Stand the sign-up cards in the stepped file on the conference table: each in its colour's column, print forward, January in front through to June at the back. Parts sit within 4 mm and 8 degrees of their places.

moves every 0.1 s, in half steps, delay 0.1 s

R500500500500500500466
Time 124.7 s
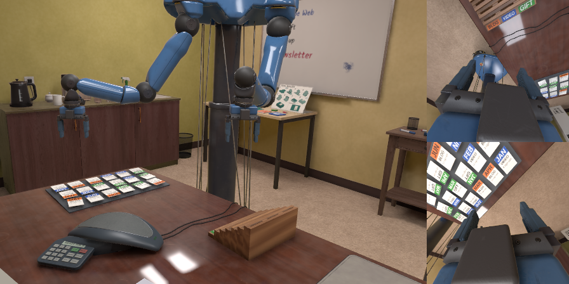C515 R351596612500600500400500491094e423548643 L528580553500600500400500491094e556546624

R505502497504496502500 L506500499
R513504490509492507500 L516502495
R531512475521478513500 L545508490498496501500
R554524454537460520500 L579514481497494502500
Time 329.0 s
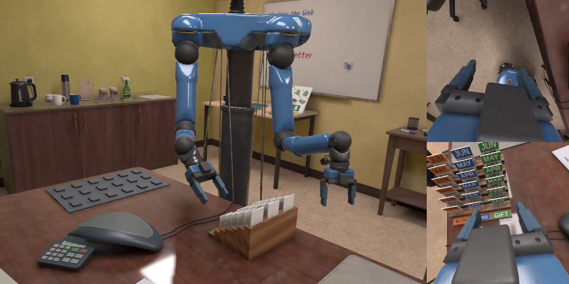C515 R505618517552561440425499434094e470590631 L617632536505599491401504489094e581592611

R489472511
R495488506
hold
R499498502
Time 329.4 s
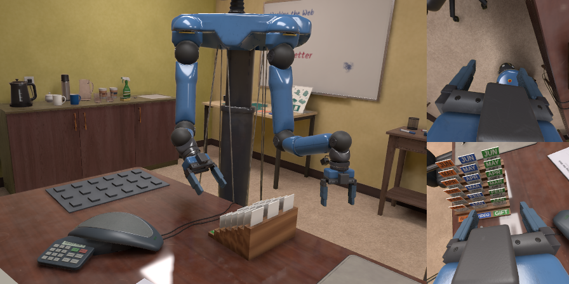C515 R503614519552561440425500434094e470590633 L617632536505599491401504489094e581592611

hold
hold
hold
hold
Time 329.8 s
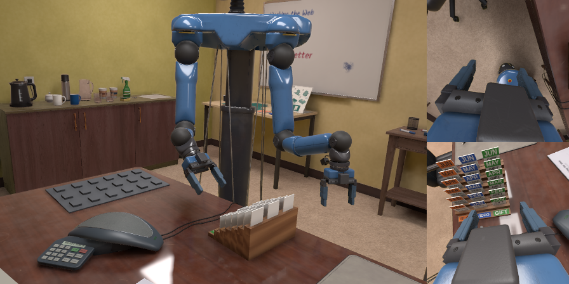C515 R503614519552561440425500434094e470590633 L617632536505599491401504489094e581592611

hold
hold
hold
hold
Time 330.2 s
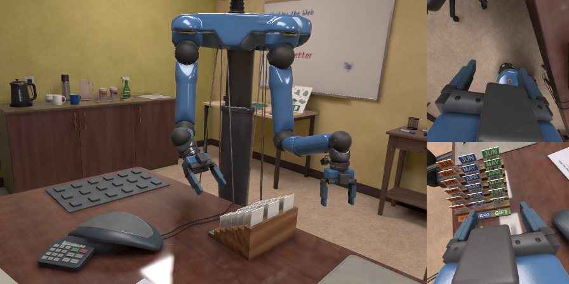C515 R503614519552561440425500434094e470590633 L617632536505599491401504489094e581592611

done
